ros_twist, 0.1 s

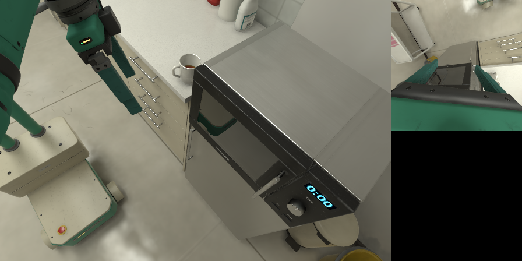R 234 407 1182, 28 19 -94, -89 41 -19, 119. Camera 548 283 1556, -33 38 -86, 65 75 9

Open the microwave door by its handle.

twist: {linear: {x: 0.087, y: 0.033, z: -0.057}, angular: {x: -0.08, y: -0.28, z: 0.67}}
gripper: {position: 0.119}
